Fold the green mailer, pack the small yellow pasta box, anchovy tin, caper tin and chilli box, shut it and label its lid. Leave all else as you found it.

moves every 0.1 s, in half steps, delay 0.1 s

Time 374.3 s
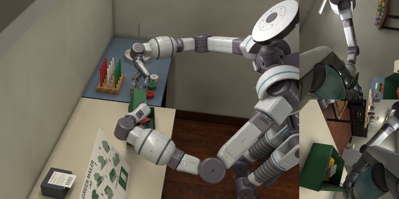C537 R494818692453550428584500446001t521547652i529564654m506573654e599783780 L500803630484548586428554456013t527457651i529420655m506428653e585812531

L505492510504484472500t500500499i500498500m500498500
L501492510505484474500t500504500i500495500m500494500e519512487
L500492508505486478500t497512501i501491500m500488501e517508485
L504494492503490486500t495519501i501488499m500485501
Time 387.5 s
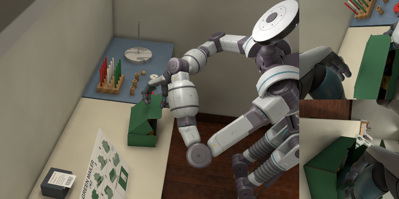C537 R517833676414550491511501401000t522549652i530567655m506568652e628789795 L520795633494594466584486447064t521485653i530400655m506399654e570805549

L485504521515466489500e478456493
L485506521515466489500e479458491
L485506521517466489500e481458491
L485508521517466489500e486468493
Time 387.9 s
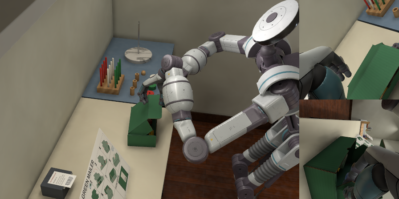C537 R517833676414550491511501401000t522549652i530567655m506568652e628789795 L518796638510597477593483468064t521485653i530400655m506399654e565796548

L485508521518468491500e488476497
L485510519516470491500e492482496
L487512517516470491500e494484494
L491514515516474493500e497484488
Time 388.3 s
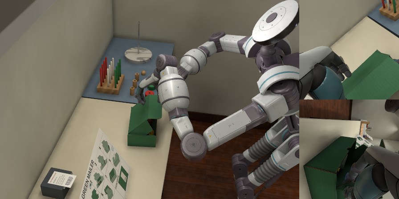C537 R517833676414550491511501401000t522549652i530567655m506568652e627789795 L516798643521598492597478488064t521485653i530400655m506399654e563791547

L493520510514478497500e501486480
L494530504510486499500e505484474
L498542502504494502500e508484467
L502550500502500504500e508484466
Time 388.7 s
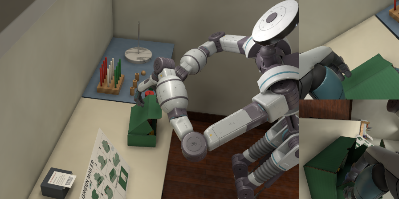C537 R517833676414550491511501401000t522549652i530567655m506568652e628789795 L515804645522597501597478497064t521485653i530400655m506399654e564788543

L504554500500500508500e512496469
L508548500501500516500
L514534499501500526500
L514520499501500524500
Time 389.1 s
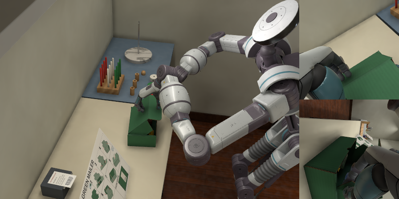C537 R517834676413549491511501401000t522549652i530567655m506568652e628789795 L516812645512599502599489497065t521485653i530400655m506399654e567789537

L510518499
Rt504510497i499484493m500498499
Lt500501501
Rt504509497i499485494
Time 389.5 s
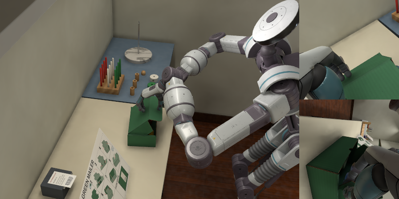C537 R517835676412547491511502401000t522549652i531567655m506568652e628790795 L517812645508600502600492497064t521484653i530400655m506399654e568789536

Rt501504499i499493498m500499500
Rt499500500i499500500m500501500
Rt500499500i499500500
Rt500499500i500500499m500501500
Rt500499500i500500499m500501500
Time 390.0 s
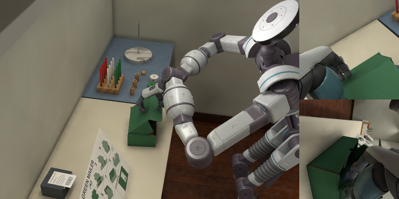C537 R517835677412547491511503401001t522548652i530570656m506569652e628790795 L517813645508600502600492497064t521484653i530400655m506399654e568789536

Rt500498500i500501499m500502500 Lt500501501
R498492500t500494500i500506499m500507500
Rt500489501i500512499m500512501 Lt501501500
Rm499515502
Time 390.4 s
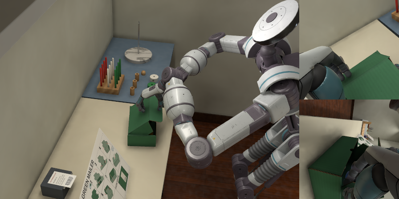C537 R516834677413548492511503401009t521544652i531573654m506574652e628790795 L517813645508600502600492497066t520486654i530400655m506399654e568790536

Ri499506501m499513502
Rt500497500i499501500 Lt502498500
L500510500
Ri500499500 Lt503497500
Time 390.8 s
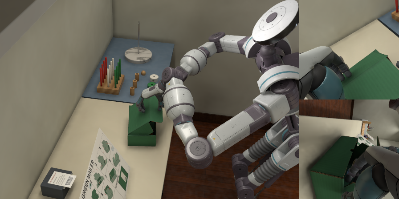C537 R516834677413548492511502401028t521536653i530581654m506588655e628789795 L517813645508600502600493497067t520487653i530400655m506399654e568790536

R502496500m499500500
R528482502m500498500 Lt503496500
R564462506m500497500
R586450525m500497500 Lt503495501
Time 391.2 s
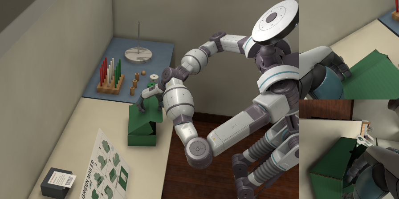C537 R522831677413549492510503401027t521536653i530581655m506586655e632788798 L516813645508600502600492497067t521487653i530400655m506399654e568790536

R581450552m499498500 Lt502494501
R545466562495500490500m499498500
R499486554495498484500m499497500
R464502542495498476500 Lt499499500
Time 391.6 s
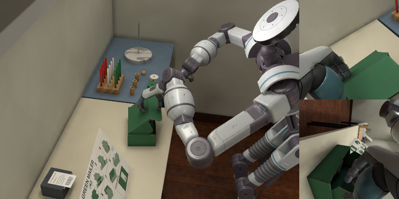C537 R533823688416553491511501401026t521536653i530581655m506584655e642773806 L517814645506600502600494497062t523482654i530400655m506399654e568790536

R450506533494500472500m500498500
R443504527492500470500m500498500 Lt498500499
R437502523492498466500m500498500e449504483 Lt498501499
R431502520492496460500e438522473 Li501499500
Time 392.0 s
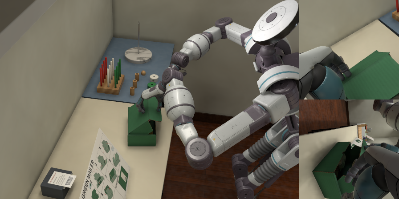C537 R521825694429569488511494401025t521536653i530581655m506581655e634768804 L517814645506600502600494497062t522482653i530400655m506399654e568790536

R431504512492496460500e428526466
R428504508492496462500e424522462 Lt499501500
R426508502492496464500e417522454 Lt500501500
R422510498492498464500e413522447 Lt500501500i500501500
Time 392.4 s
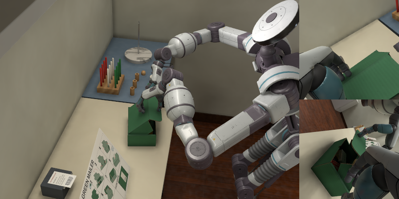C537 R507827696451585481512485402025t521536653i530581655m506581655e618773796 L517814645506600502600494497064t521484653i530399655m506399654e568790536

R417516493494498464500e404520435 Lt500501500
R413518489494498464500e400518425
R415522485494498466500e401516417 Li499501500
R423526482494498466500e405514413
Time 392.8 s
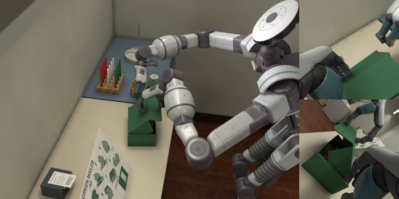C537 R491832693476594475509476403025t521536653i530581655m506581655e597778781 L517814645506600501600494497064t521484653i530399655m506399654e568790536

R437528477494498466500e413510411
R452528473494498468500
R464528462494498470500
R473532451496498470500
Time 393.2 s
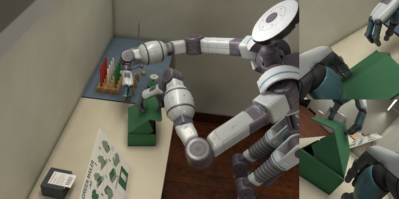C537 R481837687499595469505469405025t521536653i530581655m506581655e580781762 L517814645506600502600494497065t521484653i530400655m506399654e568790536

R476536435496498470500
R480538421496500470500
R483540409494498472500e445510379
R487536415497498476500
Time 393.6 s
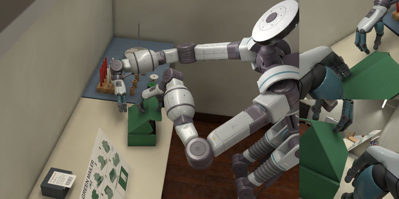C537 R478845671521591465499464407025t521536653i530581655m506581655e568784738 L517814645506600501600494497065t521484653i529399655m506399654e568790536

R493520448499500486500 Li501500500
hold
hold
hold
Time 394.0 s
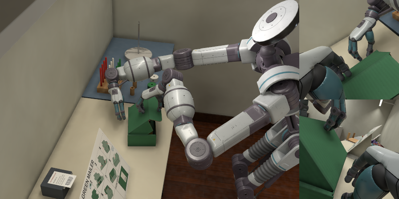C537 R477847665527589464496464407025t521536653i530581655m506581655e564784729 L517814645506600502600494497065t522484653i530399655m506399654e568790536

hold
hold
R498502498 Li500501499
hold
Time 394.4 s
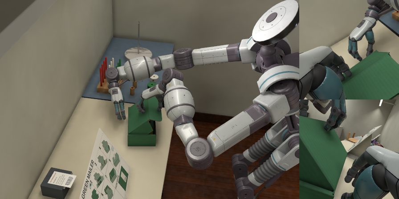C537 R477848665527590464496464407025t521536653i530581655m506581655e564784729 L517814645506600502600494497065t522485653i530399655m506399654e568790536

R498500500 Li499501500
hold
hold
R507510486500496500500 L496504500500494502500
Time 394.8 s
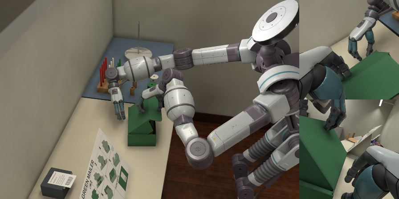C537 R477848665527590464497464407025t521536653i530581655m506581655e564784728 L517814645506600502600494497065t522485653i530400654m506399654e568790536

R513520473500492500500 L494508500500488504500
R514526465500490500500 L494512502500488508500
R512522469500490500500 L496514500499492510500t500499501
R509514479 L500516500499496516500
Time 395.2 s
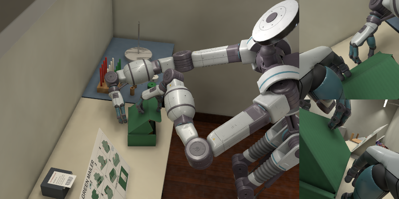C537 R480852658529589466503464407025t521536653i530581655m506581655e563786722 L515817645500600502600500505066t521486653i530400654m506399654e568792537

L504518502499498520500i500499500
L506522502499500522500
L504524502499500522500e511510487
L494524500499500516500t502499500
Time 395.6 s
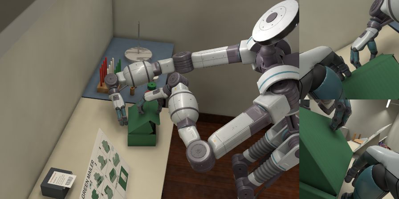C537 R480852658529589466503464407025t521536653i530581655m506581655e563786722 L516820645486599501599514505065t520485654i530399654m506399654e571795535

L484522499499500510500
L480522499t502498499
L478524499500500500500
L476522499502500492500
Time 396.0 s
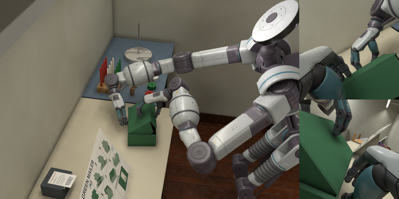C537 R480852658529589466503464407025t521536653i530581655m506581655e563786722 L512824645483599501598517505066t521486653i530399654m506399654e572796535

L476518499501500488500t502497500
L482516499501500490500
L490516499m500501500
L500518500500500500500t501496500i500501500m500501500
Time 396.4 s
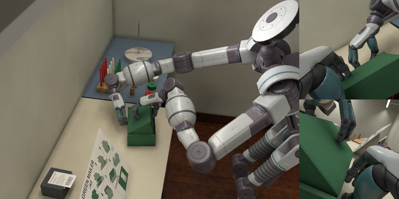C537 R480852658529589466503464407025t521536653i530581655m506581655e563786722 L509827645489599501599511505068t521487653i530399654m506398654e571796535

L506520500500500502500t501493500i500503500m500502500
L508520502500500502500t500492500i500504500
L510520501
L514518501502500492500
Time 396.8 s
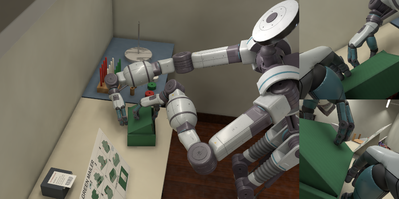C537 R480852658529589466503464407025t521536653i530580655m506581655e563786722 L510829645486599501599514505068t521486653i530399655m505397654e572798535

L516516501501500488500
L512512501e498496500
Ri500500499 L508510502502500492500e498496500
L504506500t500492500i500506500m500507500
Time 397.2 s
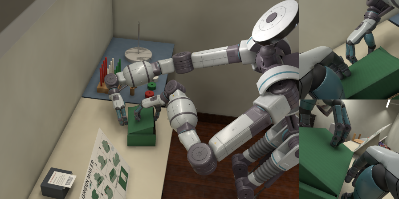C537 R480853658529589466503464407025t521536653i530580655m506581655e563786722 L512830645490599501599510505070t521486653i530398655m505393655e572797535

Lt500491500i500507500m500508500
Ri500500501 Lt501490499
Lt501489499i500508499m500509499
Lt501488499i500509499
R500498502
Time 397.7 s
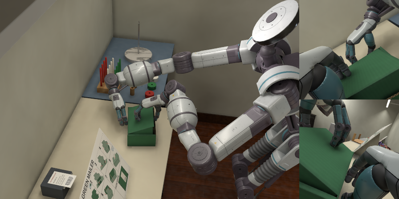C537 R480853658529589466503464407025t521536653i530580655m506581655e563786722 L512830645490599502599510505069t521485653i530398654m505393655e573797535

Lt501487499i500510500m501510499
Lt501486499
Lt501485498i500511499
Lm500509499
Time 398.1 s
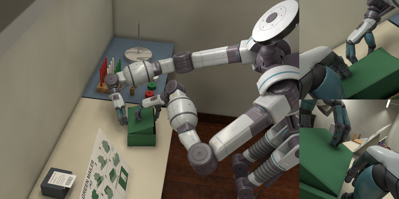C537 R480852658529589466503464407025t521536653i530581655m506581655e563786722 L512830645489599502599510505066t522483653i530399655m506395654e573798535

Ri500500499 Lt500488499i500510499
L504508502500500494500t500492500i500508500m500507500
Lt500495500i500506500m500506500
R500496502 L504510502499500486500t500498500i500504500m500505500
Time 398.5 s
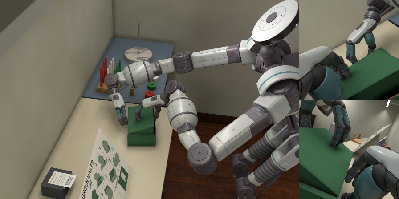C537 R480852658529589466503464407025t521536653i530580654m506581655e563786722 L512830645489599501599511505065t521483654i530399655m506395654e573798535

R498486506 L508516506501500474500t500498500i500503500
R493468512i500500501 L510520507502500468500t500495500i500505500
R487448517 L512520505502502470500t501490499i500507499m500508499
R485430521e489460517 L510518501501502476500t501486498i500510499m500508499
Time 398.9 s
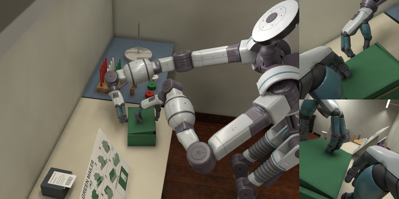C537 R479846660529589466503464407025t521536653i530581655m506581655e563784725 L515833646506600502600494505060t522480653i530401655m506399654e571798537

R485416523e489452523 L508516500501500482500t500504500i500498500m500500501
R491430519 L506514502501500488500m500498501
R496466508 Li500493501
R500514498500500500500 L498500500500500502500
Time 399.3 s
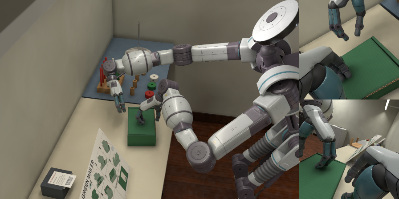C537 R477833664529590466503464407025t521536653i530580655m506581655e562777729 L516834646513599503599487505063t522484653i530402655m505399655e571798538

R498522496 Li500494500
hold
L500502500i501497500
hold
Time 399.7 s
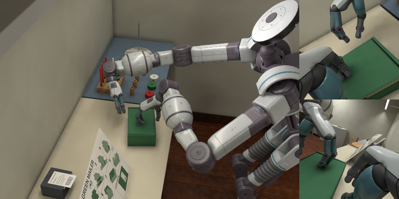C537 R477835663529590466503464407025t521536653i530580655m506581655e562778728 L516834646512599503599488505065t522484653i530398654m506399655e571799538

R500498500 L500504500500500498500
R500492502 L500506500500500496500i500501500
R498486504 L502508502500500494500
R498490504500498498500
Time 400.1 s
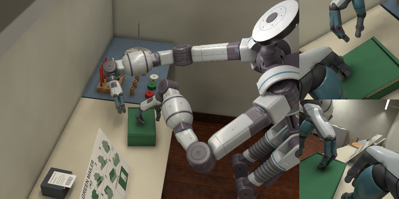C537 R477833664529590466503464407025t521536653i530580655m506581655e562777729 L516834646513599503599487505066t522484653i530397655m506399655e571799538

hold
R500502498500500500500 L502510500i500502500
Li500503500
hold
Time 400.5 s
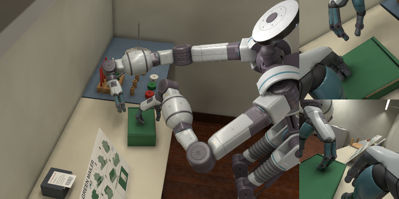C537 R477833664529590466504464407025t521536653i530580655m506581655e562777728 L516834646513599503599487505066t522485653i530397654m506399655e571799538

R498490500t500497501i500503500m500502500 L504504500t500498500i500503500m500503500
R498460500t500496501i500504500m500504500 L502490500t500494500i500506500m500506500
R502432504498502500500t500497500m500503500e506472538 L502476500t500491500i500510500m500509500
R517422517498508502500 L500464502t500489500i500511500m500510500
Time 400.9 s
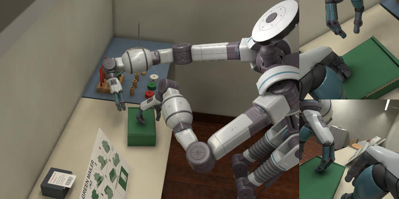C537 R477825664529589466503463407031t521532654i530584655m506584655e562774732 L516832646514599503599486505055t522480653i530403654m506405655e571798538

R534432530496514504500 L504464502498502498500t500490500i500511500m500511500
R551444545492522508500t500499500e575526634 L510466501498510500500t500490500i500511500m500511500
R561456557491528511500 L516468499500516502500t500490500i500511500m500511500
R570468564489534511500 L526472497500524504500t500491500i500504500m500505500
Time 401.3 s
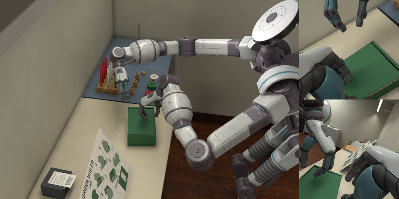C537 R485813672518590460492461408032t521532653i530584655m506584655e576776758 L518825646514599502599486499029t522467654i530417654m506419655e570795537

R567474560489532511500 L536472494500530504500t500496500i500504500m500504500
R544488538492520506500 L542476492500536504500t500500499i500501500e514480459
L542478494502538504500t500496498i500505499m500503499e516480457
R500504498 L540484494502536504500t499499500i500501500m500500499
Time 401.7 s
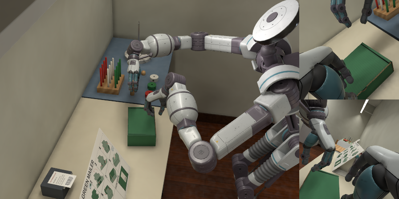C537 R494808680506589454480456412032t521532653i530584655m506584655e592778776 L527819645510600499596490474020t522463653i530421654m506423655e572791529

L540490496502534504500t500499500m500500499
L542490502502534504500t500496499i500502499m500501499
L546488505504534502500t501489497i500507498m500504499
L547490509504532502500
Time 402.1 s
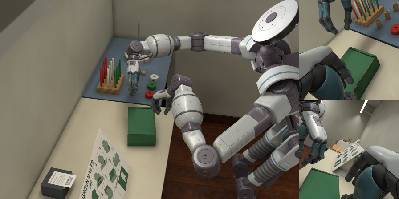C537 R494809680507588454480456413032t521532653i530584655m506584655e592779776 L535816645506600498587494451012t522457652i529425653m506424653e576790523

L545492510504532502500t500494499
R498502498 L545494512504534502500t499508503i500495502m500496502
L547492513504536502500t499510503
L549494517504536502500e507492484
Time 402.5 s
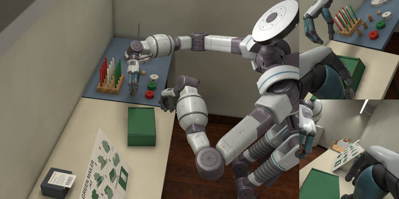C537 R494809680507588454480456413032t521532653i530584655m506584655e592779775 L545815648503600500572497431014t521458653i530424654m506423654e579789519

L549494519506536502500m500499500
L549494521506536502500
L551494523506536502500
L552496527506536502500
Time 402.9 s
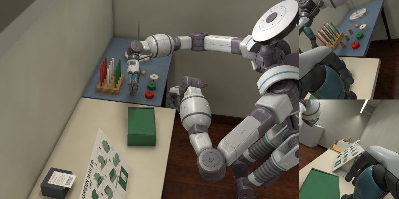C537 R494809680507588454480456413032t521532653i530584655m506584655e592779775 L556813652501600503551502414018t521461653i530423655m506422654e579789517

L552498529506536502500
L554498529506538502500
L554498531506538502500
L554498533506538500500
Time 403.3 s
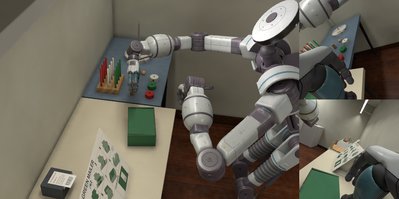C537 R494809680507588454480456413032t521532653i530584655m506584655e592779775 L567813658500600507526507404018t521461653i530423655m506422654e579790519

L550500531506536500500
L529500520504522500500
L510500507
L500500500502500498500
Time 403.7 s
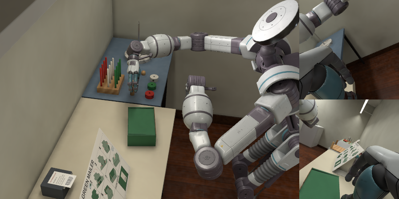C537 R494809680507588454480456413032t521532653i530584655m506584655e592779775 L574812663501600509509509401018t521461653i530423655m506422654e577791523

hold
hold
hold
R498504500500502500500
R492508500504506500500
